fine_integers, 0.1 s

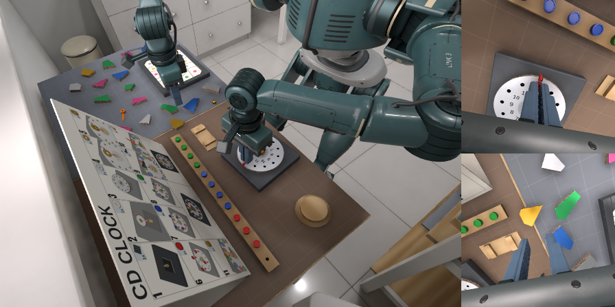R 464 -195 855, -1 0 -100, -34 -94 1, 25. L 458 69 814, 1 1 -100, 0 -100 -1, 3. Base. Camera 719 321 1332, -38 -45 -81, -71 70 -6
46358,-19450,85522,30875,-5473,-83,2519,45822,6925,81394,-31352,56,-155,342,0,0,0

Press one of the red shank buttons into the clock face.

46359,-19448,85519,30875,-5472,-84,2519,45823,6925,80194,-31351,57,-151,671,-2,0,1
